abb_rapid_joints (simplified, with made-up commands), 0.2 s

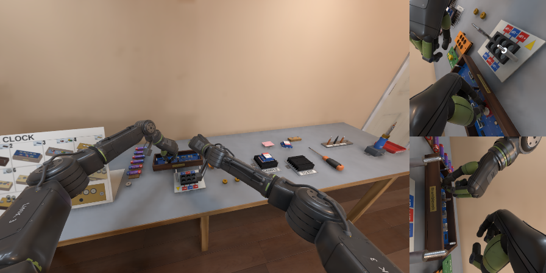R joints 75 -5 -83 52 19 -22 14, 690 176 905, 77 7 -63, 24 89 39, 4, tips 17 33 106, 18 61 108, 7 44 74, -10 40 66, -22 39 59. L joints 79 42 -76 58 95 -64 -62, 637 319 846, 18 26 -95, -39 90 17, 0, tips 15 -40 123, 17 -53 124, 6 -43 69, -9 -40 61, -21 -39 55. Torso joints 343. Base. Camera 112 22 1334, 83 18 -52, 21 -98 0
T_ROB_R: MoveAbsJ [74.8,-4.7,-83.3,52.4,18.6,-22.2,13.6], v10, fine, tool0;
T_ROB_R: g_MoveTo 4.1;
T_ROB_R: Set_thumb [17.4,33.1,106.1];
T_ROB_R: Set_index [18.2,60.9,108.4];
T_ROB_R: Set_middle [6.6,43.6,74.2];
T_ROB_R: Set_ring [-9.8,40.3,65.9];
T_ROB_R: Set_little [-21.7,39.5,59.2];
T_ROB_L: MoveAbsJ [78.5,42.3,-76.0,57.6,94.5,-64.0,-62.2], v10, fine, tool0;
T_ROB_L: g_MoveTo 0.0;
T_ROB_L: Set_thumb [15.3,-40.2,122.7];
T_ROB_L: Set_index [16.9,-53.0,124.2];
T_ROB_L: Set_middle [6.5,-43.4,69.4];
T_ROB_L: Set_ring [-9.4,-39.8,61.3];
T_ROB_L: Set_little [-21.1,-39.3,55.1];
Set_torso [342.8];
Set_base [0.0,0.0,0.0];

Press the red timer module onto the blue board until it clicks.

T_ROB_R: Set_thumb [17.4,33.0,105.7];
T_ROB_R: Set_index [18.2,60.7,108.4];
T_ROB_R: Set_middle [6.6,43.8,73.7];
T_ROB_R: Set_ring [-9.8,39.5,65.3];
T_ROB_R: Set_little [-21.5,39.5,59.1];
T_ROB_L: MoveAbsJ [78.5,42.3,-76.0,57.4,94.6,-64.0,-62.5], v10, fine, tool0;
T_ROB_L: g_MoveTo 0.3;
T_ROB_L: Set_thumb [15.0,-41.5,122.1];
T_ROB_L: Set_index [16.7,-50.0,122.7];
T_ROB_L: Set_middle [6.5,-43.4,66.4];
T_ROB_L: Set_ring [-9.5,-39.9,59.1];
T_ROB_L: Set_little [-21.1,-40.3,53.4];
Set_base [0.0,0.2,0.0];
